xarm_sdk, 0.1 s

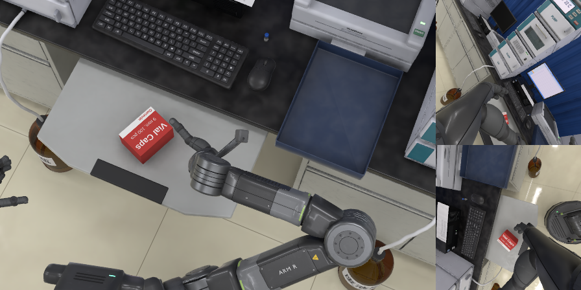R 394 -316 374, 91 24 -33, -23 -37 -90, 96, tips 15 -37 106, 21 130 107, 4 131 108, -13 131 105, -30 124 85. L 420 80 403, 12 -99 -11, -96 -14 24, 96, tips 15 12 123, 21 -106 124, 4 -106 125, -13 -107 122, -28 -104 102. Camera -182 -157 1925, 32 -13 -94, -37 -93 0
right.set_servo_cartesian([393.7, -316.0, 374.2, -110.0, -16.3, -69.2])
right.set_gripper_position(850)
right.move_thumb(15.4, -36.6, 106.2)
right.move_index(21.1, 129.6, 107.2)
right.move_middle(3.8, 130.6, 108.3)
right.move_ring(-12.6, 130.9, 104.7)
right.move_little(-30.4, 124.0, 84.8)
left.set_servo_cartesian([419.8, 80.2, 403.3, 114.0, -74.6, -16.4])
left.set_gripper_position(850)
left.move_thumb(15.0, 12.0, 123.1)
left.move_index(21.1, -105.6, 124.2)
left.move_middle(4.0, -106.2, 125.3)
left.move_ring(-12.6, -106.9, 121.5)
left.move_little(-28.1, -104.4, 102.2)

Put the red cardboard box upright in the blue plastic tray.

right.set_servo_cartesian([405.5, -272.1, 369.6, -101.4, 7.8, -71.9])
right.move_thumb(15.4, -36.8, 106.1)
right.move_index(21.0, 129.6, 106.5)
right.move_middle(3.9, 130.7, 108.2)
right.move_ring(-12.6, 131.1, 104.7)
right.move_little(-30.1, 124.8, 83.7)
left.set_servo_cartesian([419.8, 80.3, 403.6, 113.9, -74.6, -16.3])
